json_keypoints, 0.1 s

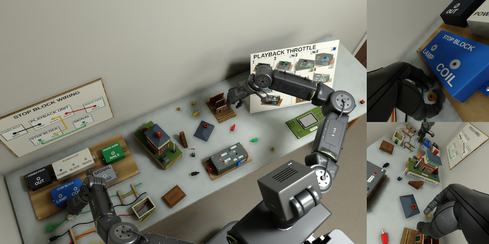R 500 -267 1040, -1 -1 -100, 50 86 -2, 8, tips 13 25 104, 13 54 105, 5 36 63, -8 34 56, -17 33 50. L 613 463 862, 0 0 -100, -27 -96 0, 29, tips 13 -18 104, 20 -60 105, 6 -60 105, -8 -34 55, -18 -33 50. Base. Camera 67 393 2256, 37 -32 -87, -64 -77 2
{"right": {"points": [501.4, -265.6, 1159.7, 492.6, -279.2, 1040.0, 506.7, -255.2, 1039.5], "thumb": [12.6, 24.8, 104.5], "index": [12.6, 54.1, 105.2], "middle": [5.0, 36.3, 62.6], "ring": [-8.1, 33.8, 55.9], "little": [-17.5, 32.6, 50.0]}, "left": {"points": [612.9, 463.5, 982.4, 606.1, 439.4, 862.5, 619.2, 487.0, 862.3], "thumb": [12.6, -18.4, 104.1], "index": [20.0, -60.2, 105.5], "middle": [5.5, -60.4, 105.0], "ring": [-8.4, -33.9, 55.3], "little": [-17.7, -32.6, 49.9]}, "base": [0.0, 0.0, 0.000]}

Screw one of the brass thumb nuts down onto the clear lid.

{"right": {"points": [501.6, -265.6, 1159.7, 492.7, -279.2, 1040.0, 506.8, -255.1, 1039.4], "thumb": [12.7, 24.8, 104.5], "index": [12.3, 54.0, 105.3], "middle": [4.9, 36.2, 62.4], "ring": [-8.2, 33.8, 55.3], "little": [-17.9, 32.5, 49.4]}, "left": {"points": [612.8, 463.3, 982.6, 607.0, 442.5, 862.7, 618.4, 483.7, 862.6], "thumb": [12.6, -22.4, 104.1], "index": [20.0, -54.3, 105.5], "middle": [5.5, -55.4, 105.0], "ring": [-8.5, -33.2, 54.5], "little": [-18.2, -32.6, 50.1]}}
